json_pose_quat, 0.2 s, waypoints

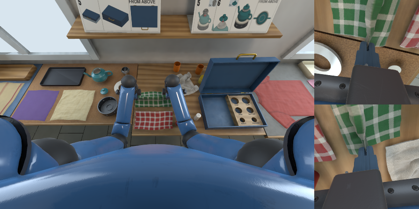R 509 -79 83, 14 0 -99, 99 0 14, 2. L 503 151 84, 14 0 -99, -99 0 -14, 2. Base. Head 0 63. Camera 94 0 784, 45 0 -89, 0 -100 0
{"right": {"position": [0.509, -0.079, 0.083], "rotation": [0.052, 0.705, 0.705, 0.050], "gripper": 0.002}, "left": {"position": [0.503, 0.151, 0.084], "rotation": [0.052, -0.705, 0.706, -0.050], "gripper": 0.002}, "base": [0.000, 0.000, 0.000], "head": [0.002, 1.099]}

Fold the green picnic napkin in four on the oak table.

{"right": {"position": [0.527, -0.079, 0.073], "rotation": [0.028, 0.706, 0.707, 0.026], "gripper": 0.001}, "left": {"position": [0.521, 0.151, 0.074], "rotation": [0.030, -0.706, 0.707, -0.028], "gripper": 0.000}}
